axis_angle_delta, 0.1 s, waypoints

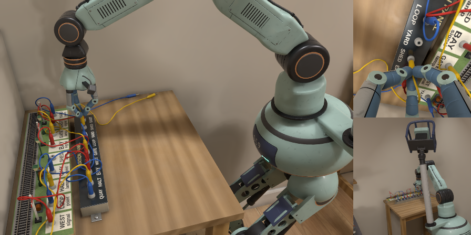R 588 -121 89, 6 -1 -100, 99 -15 6, 1, tips 0 -7 145, 7 4 145, -8 4 145. Base. Camera 557 744 612, -24 -80 -55, -96 29 0

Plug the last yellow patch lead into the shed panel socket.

position: -0.1 0.0 -1.4; rotation: 0.31 0.95 0.06 0.1; gripper: 0.0; thumb: 0.0 0.5 -0.3; index: -0.5 -0.2 -0.3; middle: 0.5 -0.3 -0.3
base: 0.0 0.0 0.0
